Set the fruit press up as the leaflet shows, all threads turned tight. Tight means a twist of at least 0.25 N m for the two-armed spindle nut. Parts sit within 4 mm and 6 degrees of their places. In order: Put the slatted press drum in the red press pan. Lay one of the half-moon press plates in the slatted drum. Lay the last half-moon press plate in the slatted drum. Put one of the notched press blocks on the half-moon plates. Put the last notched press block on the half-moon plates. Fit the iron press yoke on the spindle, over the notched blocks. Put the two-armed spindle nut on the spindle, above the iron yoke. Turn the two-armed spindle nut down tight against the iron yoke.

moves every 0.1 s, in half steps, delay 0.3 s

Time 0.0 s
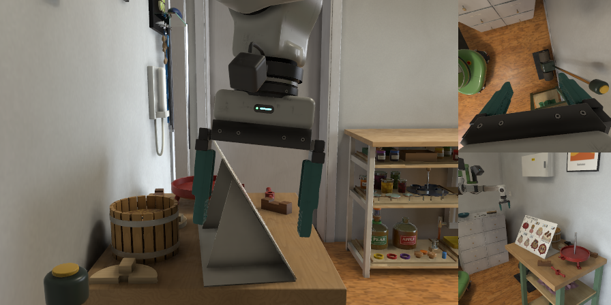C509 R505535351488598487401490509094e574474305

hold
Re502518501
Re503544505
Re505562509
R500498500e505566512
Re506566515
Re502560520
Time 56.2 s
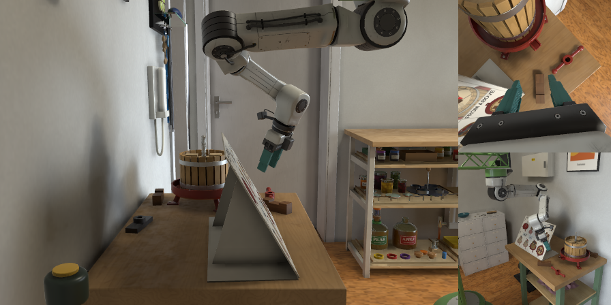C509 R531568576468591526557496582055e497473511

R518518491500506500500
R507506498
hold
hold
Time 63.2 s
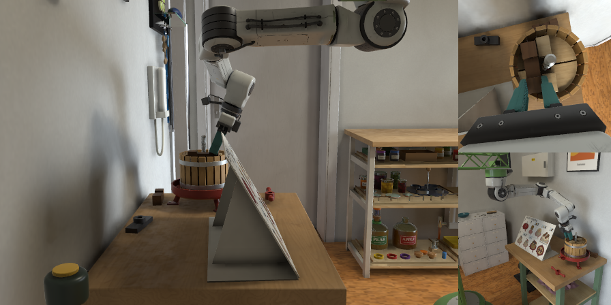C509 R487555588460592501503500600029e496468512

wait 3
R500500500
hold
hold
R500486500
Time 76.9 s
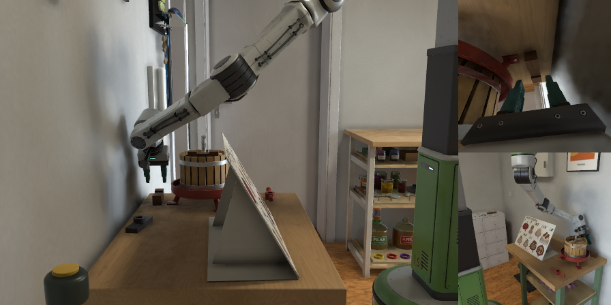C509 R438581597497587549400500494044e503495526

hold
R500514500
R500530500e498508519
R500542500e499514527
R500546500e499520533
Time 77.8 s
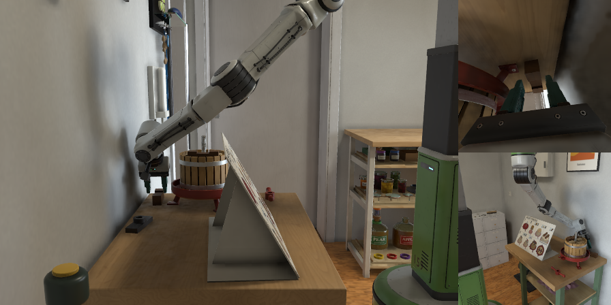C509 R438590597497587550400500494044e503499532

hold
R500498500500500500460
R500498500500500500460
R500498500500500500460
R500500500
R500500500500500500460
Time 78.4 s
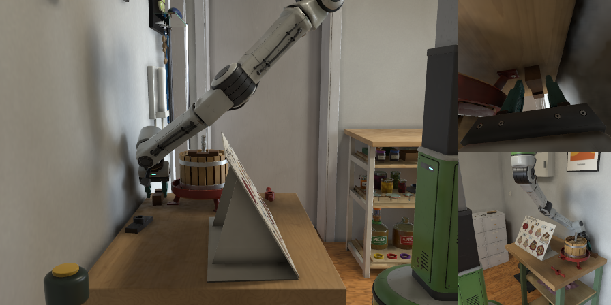C509 R438593597497587550400500494044e504501536

hold
hold
hold
hold
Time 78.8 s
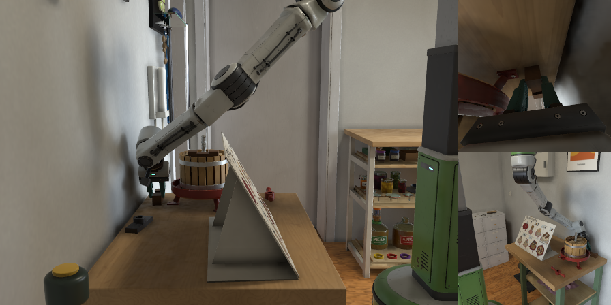C509 R438593597497587550400500494029e503501536

hold
R500482500
R500462500
R500436500500498500500
R500418500500494500500e494462444
R498404499500482500500e495452434
R500400500501470498500e497448433
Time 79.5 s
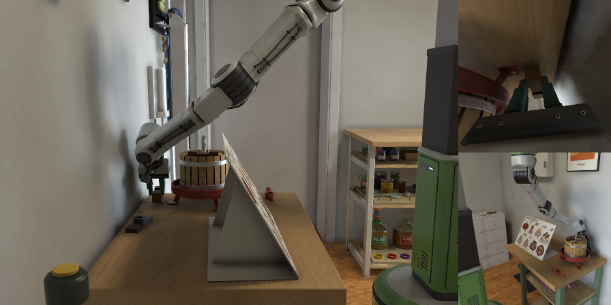C509 R438590597497587549400500494029e503499533

R500400503501464498500e498446439
R503404505501462498500e493442448
R508406509501462498500
R512408510501462498500
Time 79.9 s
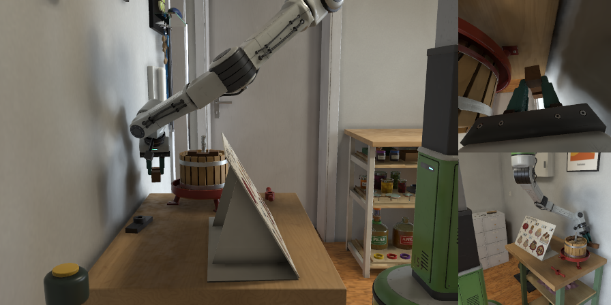C509 R438568597489587548403500478029e503487516

R517412514500462500500
R520416516500460500500
R523420519501460498500
R528424523501462498500
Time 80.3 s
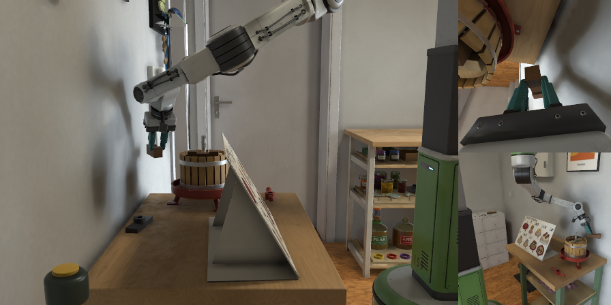C509 R439550598477587544411500455029e501477509

R535432523500462500500e484478507
R540440520500462500500e483484512
R546452517501462498500
R554464513501462498500
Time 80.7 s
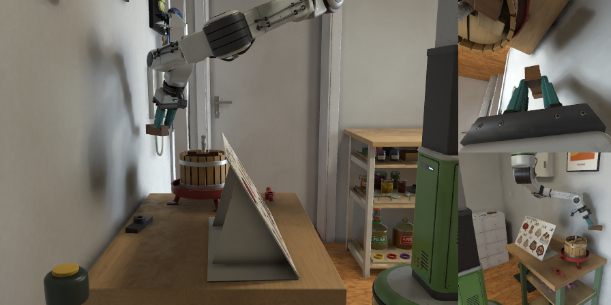C509 R444533602466587536427500431029e499470507

R563480508500460500500
R570492503500460500500
R579506498500462500500e499534527
R586520493500462500500e503542528
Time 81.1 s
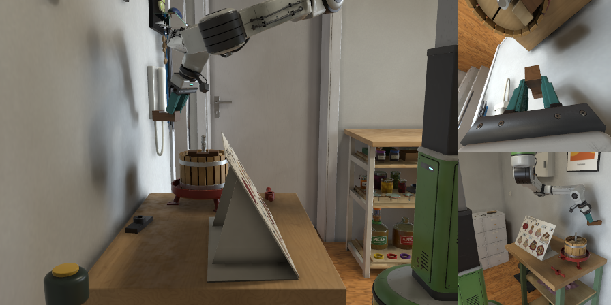C509 R456522606456587524453500412029e496471511

R588530490500464500500e510552532
R588536487498466499500e516558531
R571530488498472499500e515548525
R549522494500482500500e512532520
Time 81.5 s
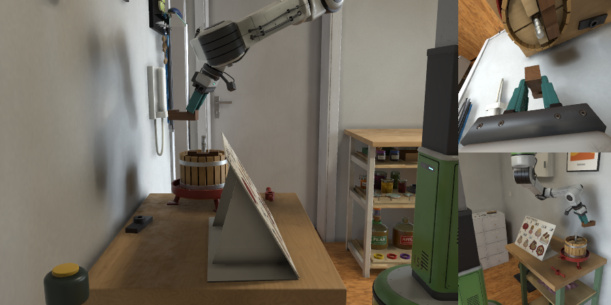C509 R473524605451586511480500402029e497480517

R525512497500492500500
hold
hold
hold
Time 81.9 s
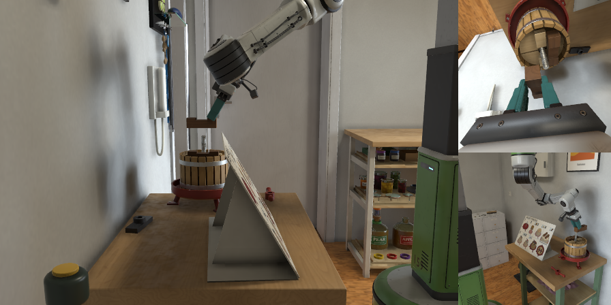C509 R486530603450586502497500400029e500487521

R499514502
R499532502
R499546502
R500554500500498500500
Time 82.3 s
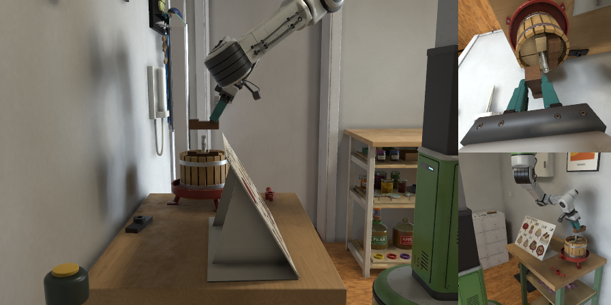C509 R486531603450587501497500400029e500488521

R502562501e514516499
R500564500e513512497
R500554500e511510499
R502540501
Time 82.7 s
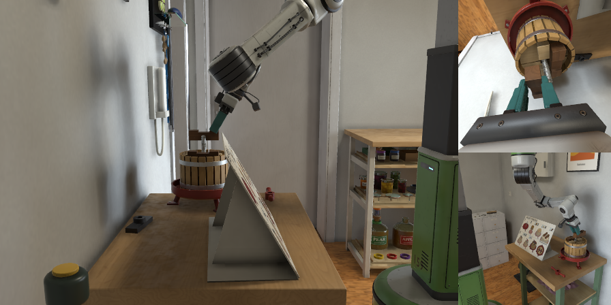C509 R486541603450587501498500400029e503490520

R502532501
R501526498
R501514498
R500504500
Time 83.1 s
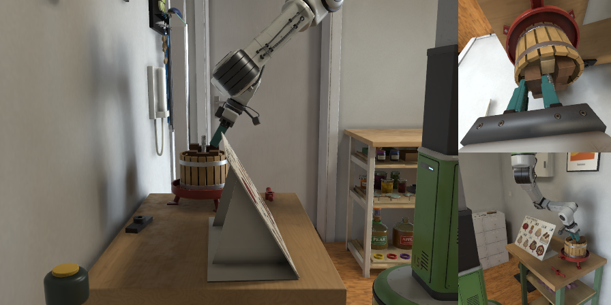C509 R486553604450587501498500400029e505493520

hold
hold
R500502500500500500511
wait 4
R500498500
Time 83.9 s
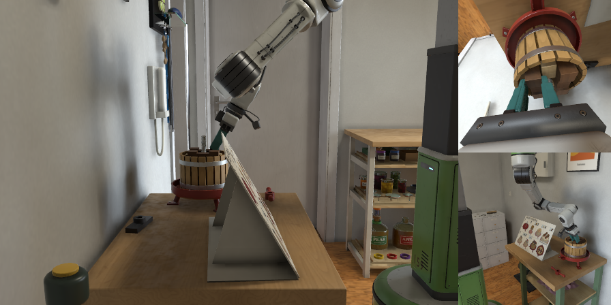C509 R486555603450586501498500400029e506494520

hold
hold
hold
R500484500
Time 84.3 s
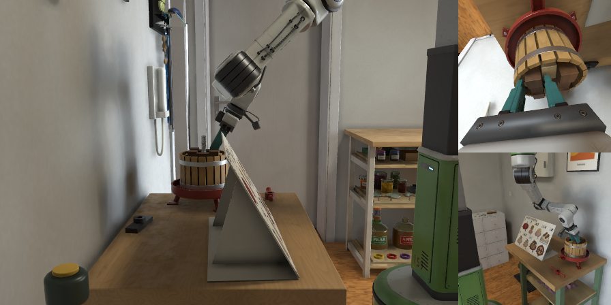C509 R486555603450587501498500400040e506494520

R500464500500502500500
R500444500497508497500
R498430499493516496521e468464498
R493426496490526497500e458446494
R484428492488532496500
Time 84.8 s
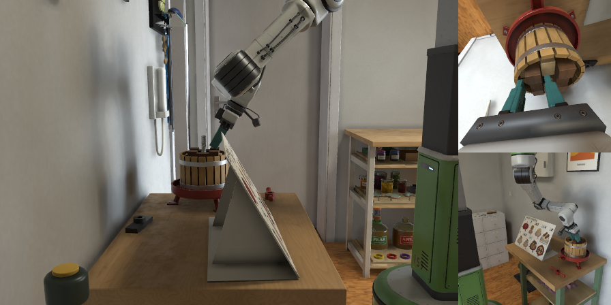C509 R486550603450587501497500400040e504492520

R474438484485534496500
R467452481485534496500
R456468475485532496500
R447482467487532497500
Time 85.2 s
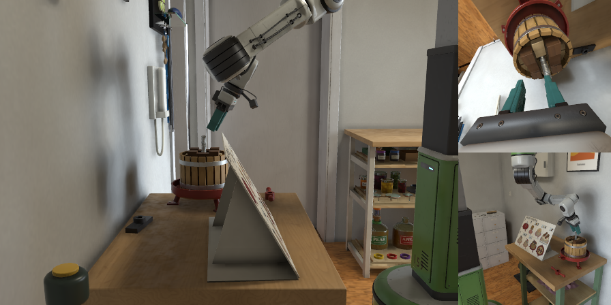C509 R484534602453588504477492403044e496479517

R436500461487534497500e504434457
R432512457487534497500e507440459
R430520453488534498500e512452466
R433526453488536498500e511458470
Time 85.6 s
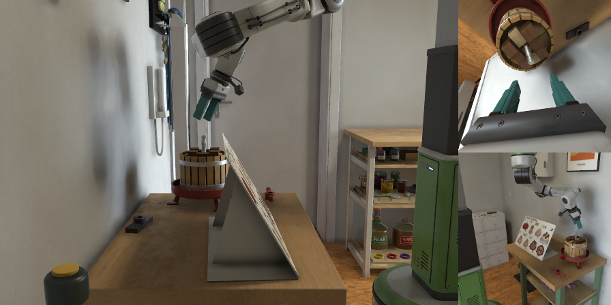C509 R476528597456590505457484411061e495468511

R438532452490536497500
R444538449491536495500
R450544447491536495500
R456550446493536497500
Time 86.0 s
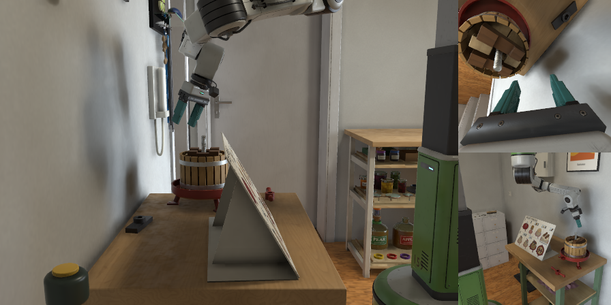C509 R459533586460591508433477430061e497455503

R462558446494536495500
R467562442495536493500
R473568442495536493500e504510498
R476572441497536495500
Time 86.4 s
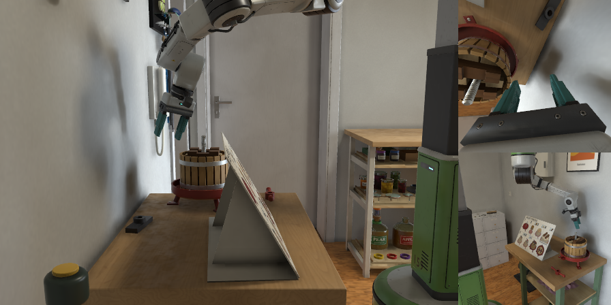C509 R450542576466593512418476449061e499453500

R477574443498536496500
R478574441498536496500
R478574441498538496500
R478574441497538497500
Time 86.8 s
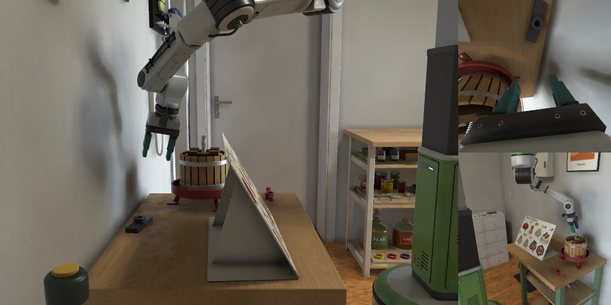C509 R443557564474595516406479473061e501456499

R478572441498536499500
R479568447500534500500
R484554456500528500500
R490534471499518502500
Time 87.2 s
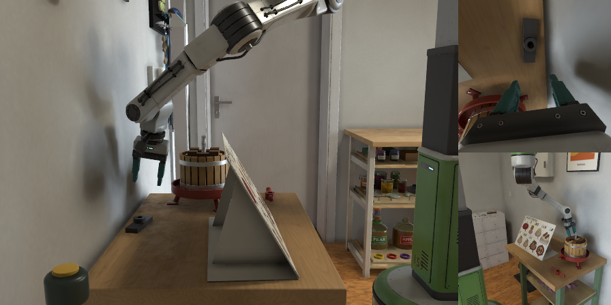C509 R438575549483596521402482502061e506474502

R494516485499510502500
hold
hold
hold
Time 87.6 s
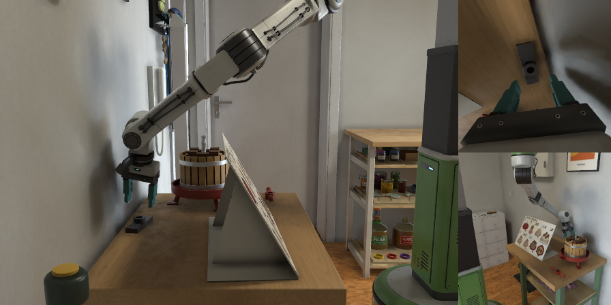C509 R435585541488596524403483519061e508483506

hold
hold
R500498503
hold
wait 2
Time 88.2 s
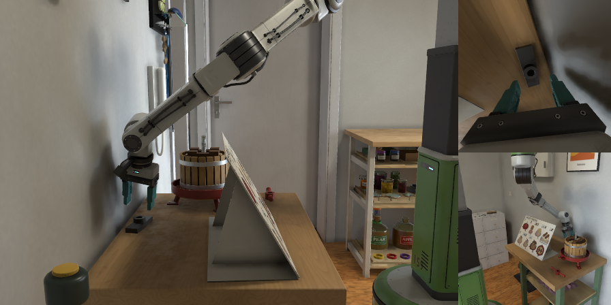C509 R435585541488596524404483520061e508483506

hold
Re509510502
Re516522503
Re519528505
Re521530506
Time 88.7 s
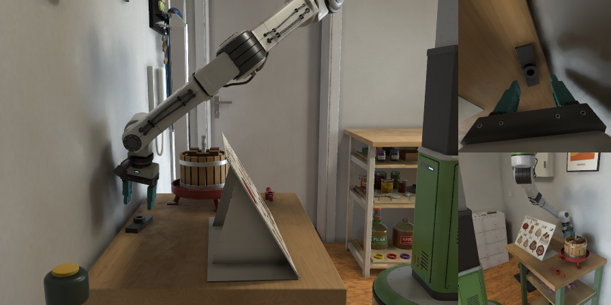C509 R435585541488596524404483520061e507483506

Re518526507
hold
hold
R498500499
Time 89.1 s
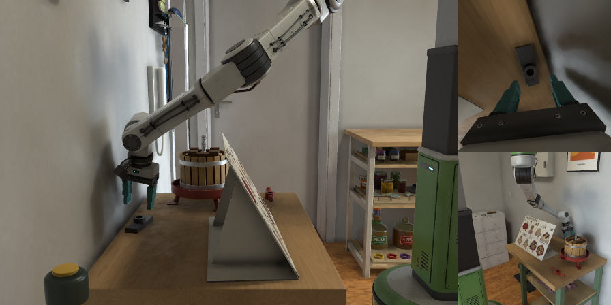C509 R435585541488596524404483520061e511488507

R500514500
R502528501
R502542501
R500548500
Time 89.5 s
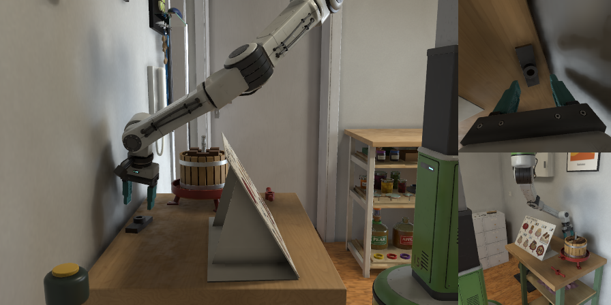C509 R435586541488596524404483520061e512491509

R501542498
R500530500
hold
R500504500
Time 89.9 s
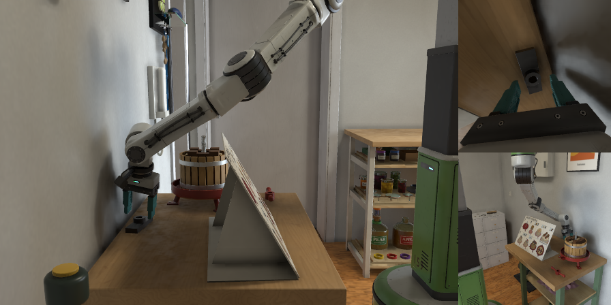C509 R435594541488596524404483520061e511494514

hold
R502500501500500500460
R502498501500500500460
R500498500500500500460
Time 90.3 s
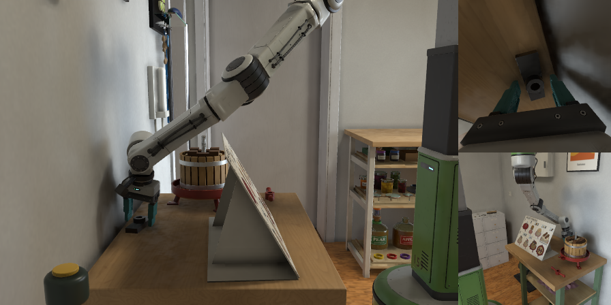C509 R435598541488596524404483520061e511496517

hold
R500500500500500500460
R500500500500500500460
R500500500500500500462
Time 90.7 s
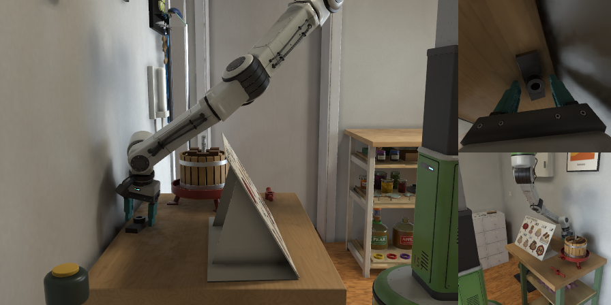C509 R435598541488596524404483520055e511496517

R500500500499500502500
hold
hold
hold
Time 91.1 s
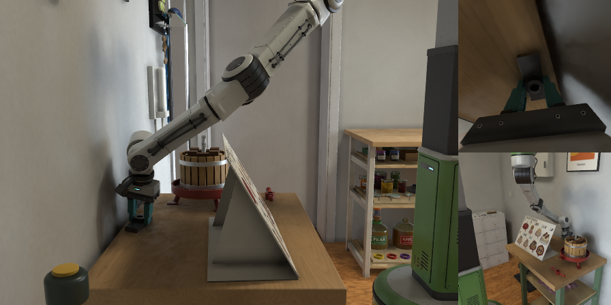C509 R435598541488596524404483520036e511496517

hold
R500484500
R500464500
R498436499
R502414501501498498500e507456447
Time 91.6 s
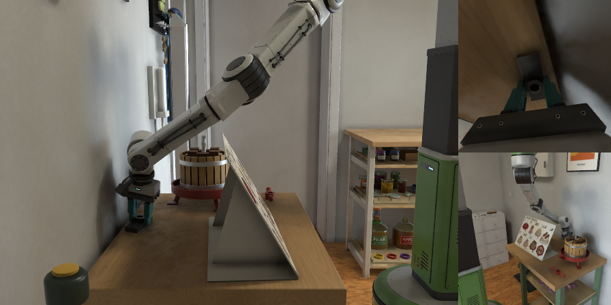C509 R435597541488596524404483520036e511496516

R507400511500496497500e505446443
R517396524499494494500e506444448
R527404543499494494500e504450457
R537412556499494494500e499454466
